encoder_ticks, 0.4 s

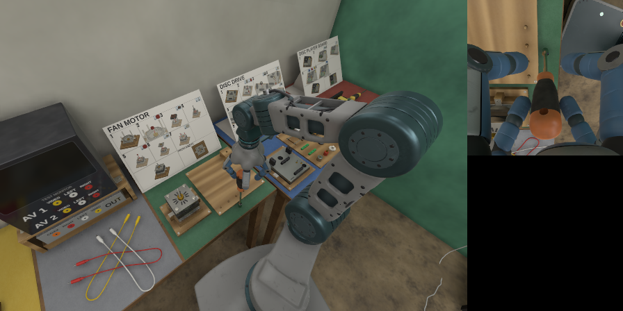R joints 55 -74 -13 133 0 59 -134, 384 -58 990, 0 0 -100, -89 45 0, 58, tips 0 -38 157, 37 0 157, 0 38 157, -38 0 157. Torso joints 591. Base. Camera 13 134 1561, 62 -24 -75, -37 -93 0
2674,1207,1903,3566,2049,2723,519,58,0,-38,157,37,0,157,0,38,157,-38,0,157,591,0,0,2048

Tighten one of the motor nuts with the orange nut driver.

2651,1186,1892,3579,2051,2721,561,49,0,-34,157,34,0,157,0,34,157,-30,0,157,591,0,0,2048
